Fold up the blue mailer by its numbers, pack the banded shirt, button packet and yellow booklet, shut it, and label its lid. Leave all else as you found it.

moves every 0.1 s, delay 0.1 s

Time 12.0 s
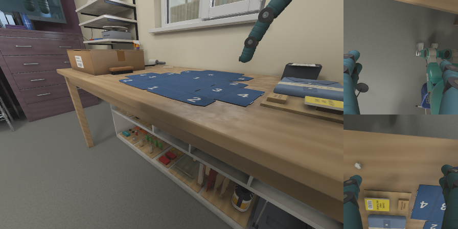C526 R546502300500600500418500557126t500425646i512574647m488574647e603452253 L448480323500600500582500443126t500575645i512426647m488426647e380443298 E535525

hold
R500498500 L500498500
R500492500e499501501 L500493500e501504506
R500485500e498499501 L500486500e501502509
R500479500501500500500e497493500 L500480500501500499500e502495508
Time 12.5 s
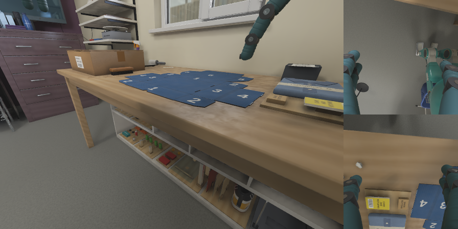C526 R546500300500600500418500557126t500425646i512574647m488574647e602454253 L448479322500600500582499443126t500575645i512426647m488426647e381446300 E535525

R500474500501500499500e496487499 L500475499e502490507
R500473500e495483499 L500473499e503485506
R500477500e496482498 L500477500e502483503
R500482500e497484497 L500483500e500484501
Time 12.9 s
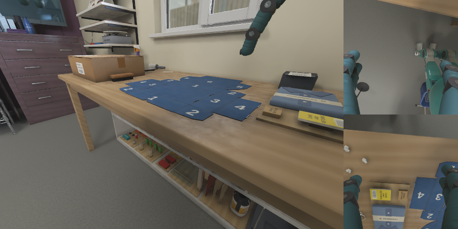C526 R545499299501600501418500557126t500425646i512574647m488574647e600456251 L447477321501600501582499443126t500575645i512426647m488426647e381450301 E535525

R500482499e496484496 L500483500e499483500
R500477500501500500500e495480495 L500478499501500499500e499479499
R500475500e494477494 L500475499e499475498
R499476500e493477494 L500476499e499473497
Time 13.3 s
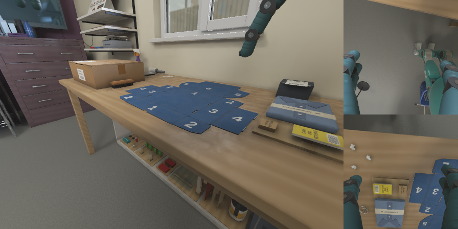C526 R544500298501600502418500557126t500425646i512574647m488574647e597459248 L446479320502600501582499443126t500575645i512426647m488426647e380452299 E535525

R499478500e493478493 L500478500e499472496
R500481499500500499500e493479492 L500480500500501500500e498472495
R500482499e492481491 L500481500e498472494
R500483500500500500500e490483490 L501483500e498470493
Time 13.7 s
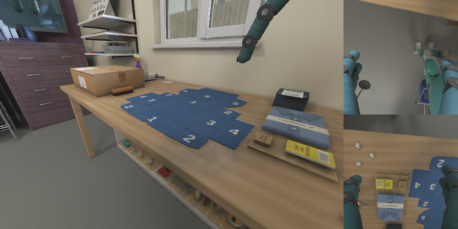C526 R543502296502600502418501557126t500425646i512574647m488574647e593461244 L445481319501600501582500443126t500575645i512426647m488426647e378451296 E535525

R501488500499500501500e489485488 L501487501499500500500e498465490
R501497501e489492490 L501494501498500501500e499467490
R501504501498500501500e493503496 L501501502
R500506500
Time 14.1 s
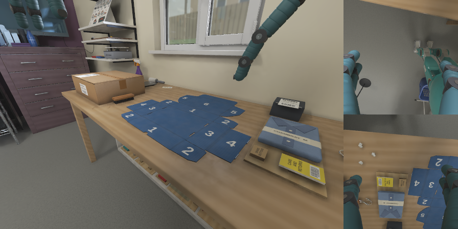C526 R543510296500600500418501557126t500425646i512574647m488574647e588468240 L445488319500600500582499443126t500575645i512426647m488426647e377448292 E535525

L500501501500500500500
hold
hold
L500498499
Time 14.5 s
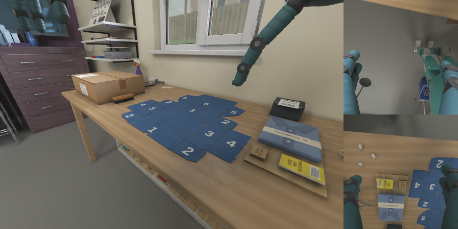C526 R543510296500600499418501557126t500425646i512574647m488574647e588468240 L445488319500600499582499443126t500575645i512426647m488426647e378449292 E535525

B500502500
B500504499
B501507498
B501510498
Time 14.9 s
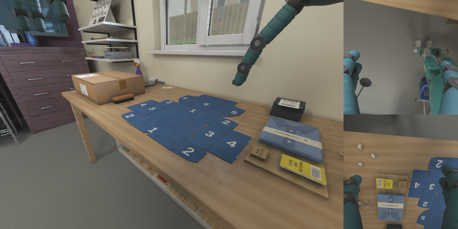C526 R543510296500600499418501557126t500425646i512574647m488574647e588468240 L445488319500600499582500443126t500575645i512426647m488426647e378449293 E535525

B501513497
B502515497
B502518496
B502521496
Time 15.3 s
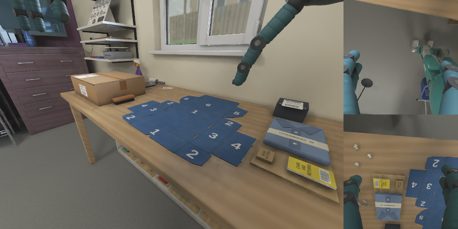C526 R543510296500600499418501557126t500425646i512574647m488574647e588468240 L445488319500600499582500443126t500575645i512426647m488426647e377449293 E535525

B502523495
B503525495
B503527494
B503529493
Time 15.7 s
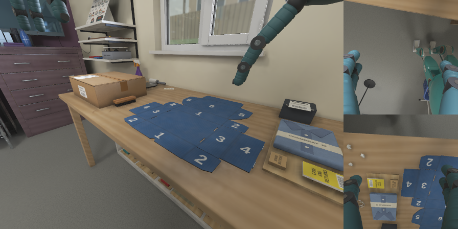C526 R543510296500600499418501557126t500425646i512574647m488574647e588468240 L445488319500600500582500443126t500575645i512426647m488426647e378449293 E535525

B504531493
B504532493
B504534493
B504536492
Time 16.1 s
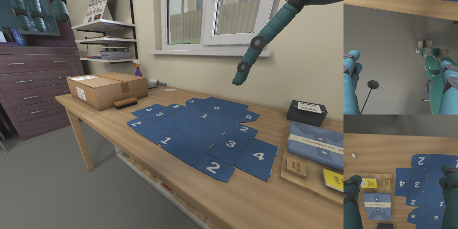C526 R543510296500600499418501557126t500425646i512574647m488574647e588468240 L445488319500600499582500443126t500575645i512426647m488426647e377449292 E535525

B504537492
B504537492
B504538492
B504539492
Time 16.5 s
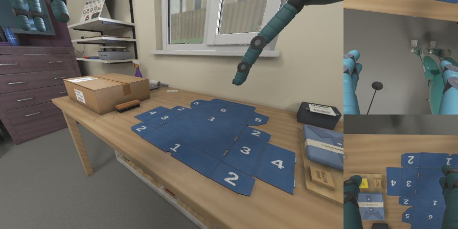C526 R543510296500600499418501557126t500425646i512574647m488574647e588468240 L445488319500600499582500443126t500575645i512426647m488426647e378449292 E535525

B504539491
B504539491
B504539492
B505540492
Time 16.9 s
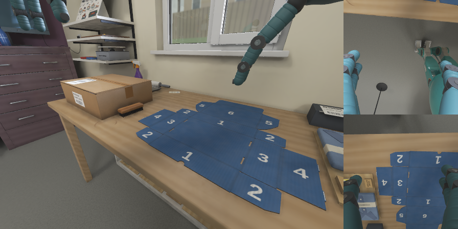C526 R543510296500600499418501557126t500425646i512574647m488574647e588468240 L445488319500600499582500443126t500575645i512426647m488426647e378449292 E535525

B505539491
B504538491
B504537492
B504536493
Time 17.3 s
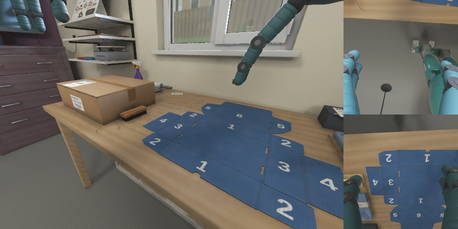C526 R543510296500600499418501557126t500425646i512574647m488574647e588468240 L445488319500600499582499443126t500575645i512426647m488426647e378449292 E535525

B504535493
B503534493
B503532493
B503530493
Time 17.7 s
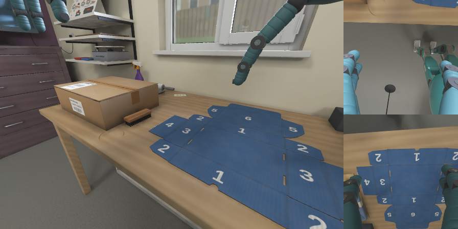C526 R543510296500600499418501557126t500425646i512574647m488574647e589468240 L445488319500600499582499443126t500575645i512426647m488426647e378449292 E535525

B503529493
B503527494
B503524495
B503521496
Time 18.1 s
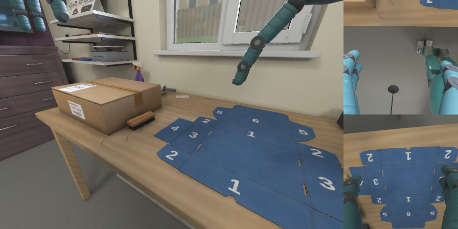C526 R543510296500600499418501557126t500425646i512574647m488574647e589468240 L445488319500600499582499443126t500575645i512426647m488426647e378449292 E535525

B502519496
B502517496
B501515497
B501512497
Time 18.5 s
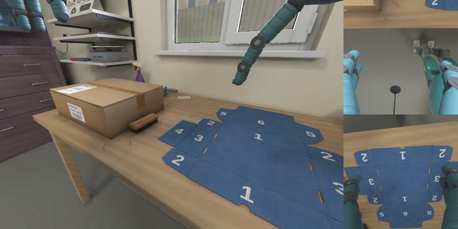C526 R543510296500600499418501557126t500425646i512574647m488574647e588468240 L445488319500600499582499443126t500575645i512426647m488426647e378449292 E535525

B501509498
B501506499
hold
hold
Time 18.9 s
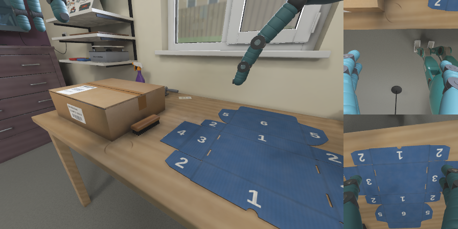C526 R543510296500600499418501557126t500425646i512574647m488574647e588468240 L445488319500600499582499443126t500575645i512426647m488426647e378449292 E535525

hold
hold
hold
hold
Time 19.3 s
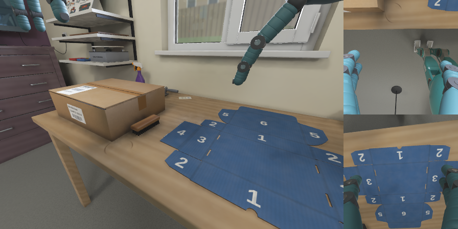C526 R543510296500600499418501557126t500425646i512574647m488574647e588468240 L445488319500600500582499443126t500575645i512426647m488426647e378449292 E535525

E493503
E471514
E439529
E409543
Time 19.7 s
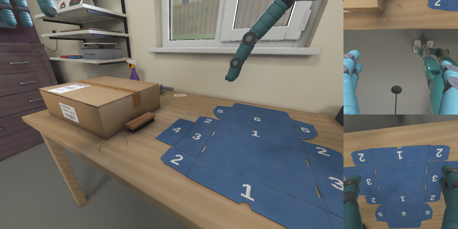C528 R536509300500600499412501548126t500425646i512574647m488574647e586467249 L436487313500600500587499452126t500575645i512426647m488426647e371448280 E529528

E394551
E397549
E420538
hold
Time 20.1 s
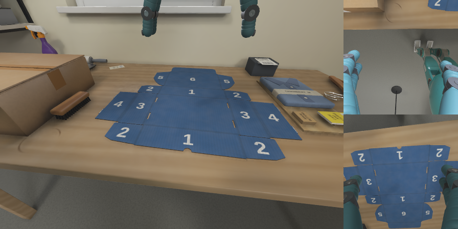C540 R501504310501600500400501507126t500425646i512574647m488574647e569462285 L406482280501600500600499493126t500575645i512426647m488426647e361443223 E504540

hold
hold
hold
hold
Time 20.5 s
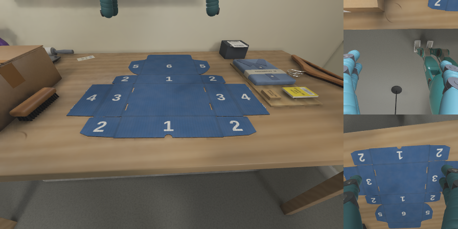C542 R495503311501600500400501500126t500425646i512574647m488574647e565461291 L402481273501600500600499500126t500575645i512426647m488426647e362442213 E500542

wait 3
R500501502501500500500
R500502506502501501500
R501503511504502501500
R502505516505502501500
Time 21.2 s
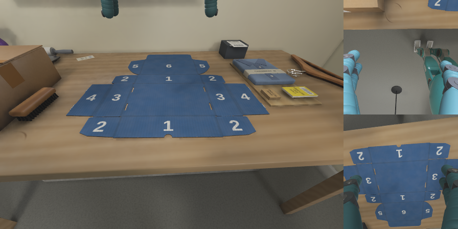C542 R495504313500600503400500501126t500425646i512574647m488574647e565462290 L402481273501600500600499500126t500575645i512426647m488426647e362442213 E500542

R503506520507502502500
R504507525510503502500
R505508530512503502500
R507508535513503502500
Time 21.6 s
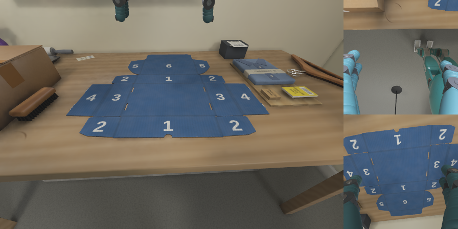C542 R497507324498599516400497505126t500425646i512574647m488574647e567463290 L402481273501600500600499500126t500575645i512426647m488426647e362442213 E500542

R510507539515502502500
R513506543517502501500
R516505546519502500500
R518503548520501499500e511509498
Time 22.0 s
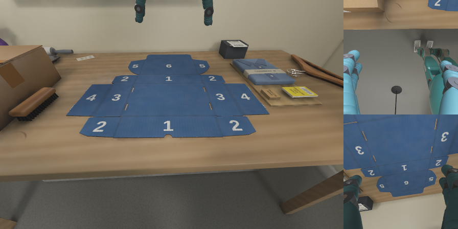C542 R502510343497592540400494507126t500425646i512574647m488574647e572465290 L402481273501600500600499500126t500575645i512426647m488426647e362442213 E500542

R522500549522499497500e512510497
R525497550523498496500e513509497
R526494549524497494500e514507496
R528494546524495492500e515509496
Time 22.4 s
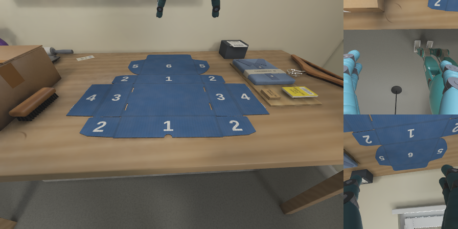C542 R513509366501574568400498503126t500425646i512574647m488574647e577469288 L402481273501600500600499500126t500575645i512426647m488426647e362442213 E500542

R529489543525493489500e516508495
R529488539525492486500e516509494
R527487534525490484500e516509494
R525488529523488482500e517509493
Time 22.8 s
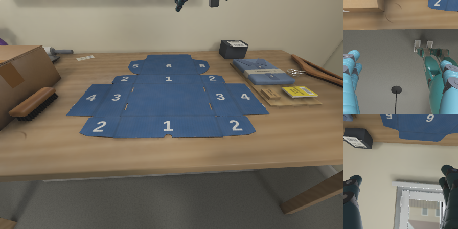C542 R525503384502544590402519493126t500425646i512574647m488574647e583472286 L402481273501600500600499500126t500575645i512426647m488426647e362442213 E500542

R521489523522487479500e516509493
R517492517521486476500e516509493
R509495511519483475500e515509493
R502495507518481474500e513507493
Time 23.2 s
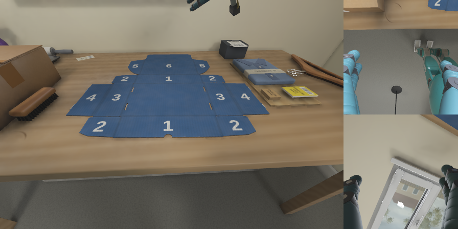C542 R532499392491516598418554483126t500425646i512574647m488574647e590476283 L402481273501600500600499500126t500575645i512426647m488426647e362442213 E500542

R493495502517480472500e510506494
R483499497515478471500e507506495
R477501493514477470500e505505497
R475504490513477469500e504503498
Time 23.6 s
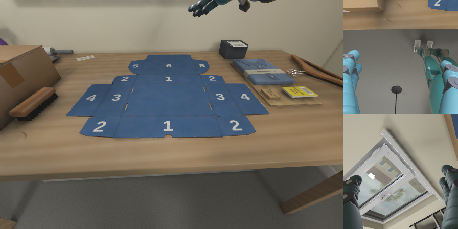C542 R525498391462503593456587479126t500425646i512574647m488574647e593478281 L402481273501600500600499500126t500575645i512426647m488426647e362442213 E500542

R477511488511478468500e502504498
R482517487509479467500e502503498
R489524487508481467500e501503498
R497533488506483467500
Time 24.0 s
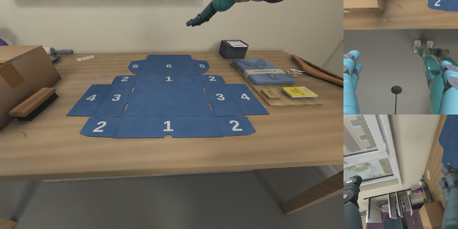C542 R516506385439516578509599487126t500425646i512574647m488574647e594479280 L402481273501600500600499500126t500575645i512426647m488426647e362442213 E500542

R504534490504485467500
R511535491503486467500e502503499
R518535493502488468500e502506498
R524537494501491470500e501505499
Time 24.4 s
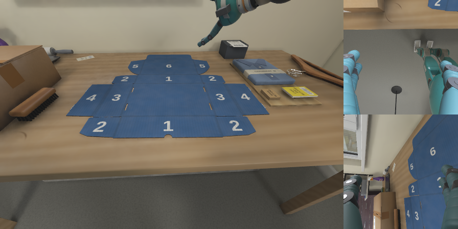C542 R521522381438543566557582499126t500425646i512574647m488574647e595480280 L402481273501600500600499500126t500575645i512426647m488426647e362442213 E500542

R528530497501492471500e501501499
R531530497500494472500e501501499
R532527497499495474500e501501499
R533521499499496477500e500500499
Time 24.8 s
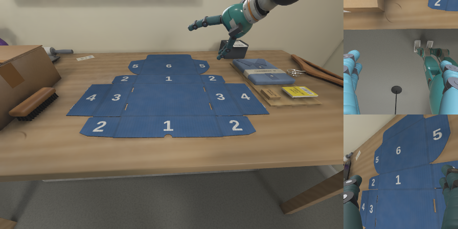C542 R534535379455565561585552507126t500425646i512574647m488574647e595481279 L402481273501600500600499500126t500575645i512426647m488426647e362442213 E500542

R532518499498498479500e500501500
R529514499498499481500e500501500
R527512499498499484500e500501500
R524507500499499487500
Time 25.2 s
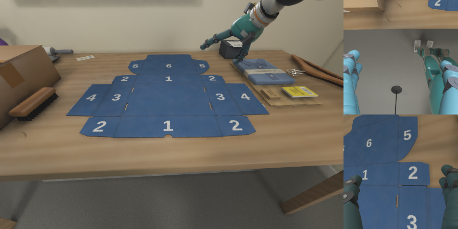C542 R548542379474577558596526509126t500425646i512574647m488574647e596481279 L402481273501600500600499500126t500575645i512426647m488426647e362442213 E500542

R519506499499499489500e500500500
R514505499499500491500e500502500
R509503499499500494500e500501500
R505501500
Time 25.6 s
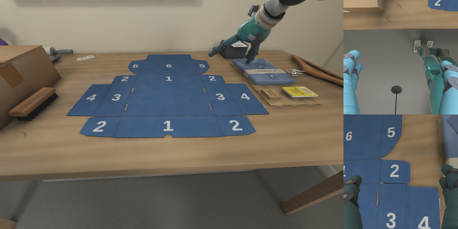C542 R555545378484581557599513509126t500425646i512574647m488574647e596482279 L402481273501600500600499500126t500575645i512426647m488426647e362442213 E500542

hold
hold
R499500500
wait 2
L499501501
L498502504501498498500
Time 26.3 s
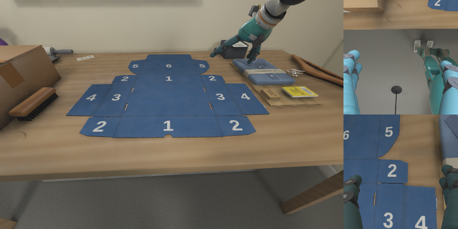C542 R556544378484581557599513509126t500425646i512574647m488574647e596481279 L402481273501600500600499500126t500575645i512426647m488426647e362442213 E500542

L496503508503497497500
L493504512504496496500
L492506515504494494500e496513499
L490508519505493493500e495517500
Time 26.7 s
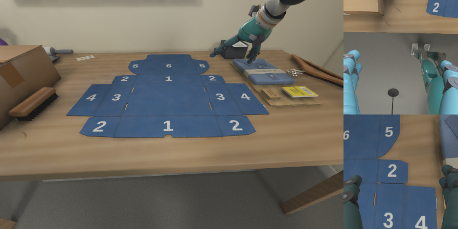C542 R555544378484581557599513509126t500425646i512574647m488574647e596481279 L400483278505600504600494505126t500575645i512426647m488426647e360446212 E500542

L488511523506493492500e495520501
L487513525507492491500e496521501
L487517528507491491500e496524504
L487520532507491491500e496527508
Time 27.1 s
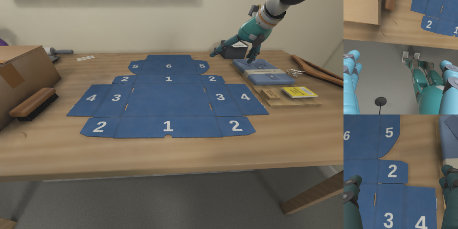C542 R555545378484581556599513509126t500425646i512574647m488574647e596482279 L395488288517597514597481516126t500575645i512426647m488426647e359455213 E500542

Re501500500 L488523535507491491500e498529510
L489528537506491491500e500532514
L492531540506492491500e502530517
L496535541506493492500e504530519
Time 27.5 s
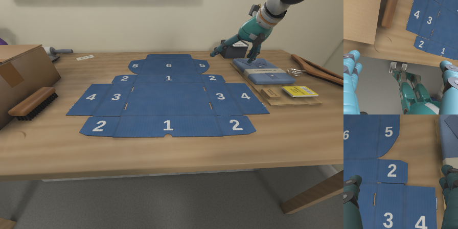C542 R555544378484581557599513509126t500425646i512574647m488574647e596481279 L390499304528592526590466526126t500575645i512426647m488426647e359468220 E500542

L501539543506494494500e507532524
L507540545505495495500e509528526
L514540546505496497500e512525530
L520542545504498498500e515524533
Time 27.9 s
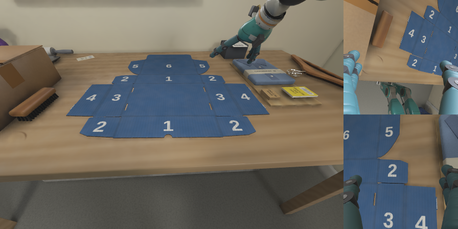C542 R555544378484581557599513509126t500425646i512574647m488574647e596482279 L391516323533587535584455530126t500575645i512426647m488426647e363480232 E500542

L525540545504500500500e518520535
L530537544505501502500e521515536
L534534542505503504500e523512536
L536530539505504506500e524508536
